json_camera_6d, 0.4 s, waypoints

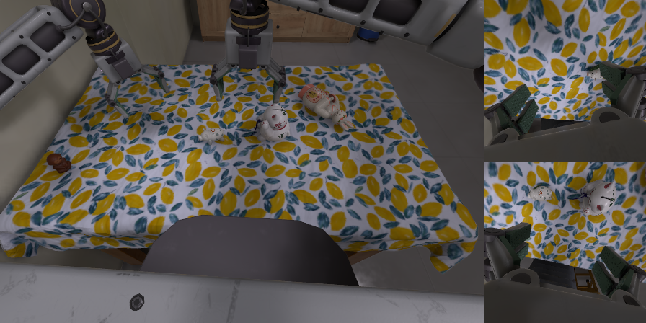R 12 -150 501, 0 57 82, 100 5 -4, 112. L -264 -165 608, 21 58 79, 78 -59 22, 112. Camera 576, 0 -57 -82
{"right": {"position": [0.012, -0.150, 0.501], "rotation": [0.061, -0.818, 0.572, 0.998, 0.050, -0.036], "gripper": 0.112}, "left": {"position": [-0.264, -0.165, 0.608], "rotation": [-0.587, -0.566, 0.578, 0.780, -0.586, 0.219], "gripper": 0.112}}

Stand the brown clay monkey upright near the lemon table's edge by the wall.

{"right": {"position": [0.012, -0.149, 0.501], "rotation": [0.062, -0.818, 0.572, 0.998, 0.050, -0.036], "gripper": 0.112}, "left": {"position": [-0.338, -0.128, 0.631], "rotation": [-0.879, -0.223, 0.421, 0.412, -0.799, 0.438], "gripper": 0.112}}
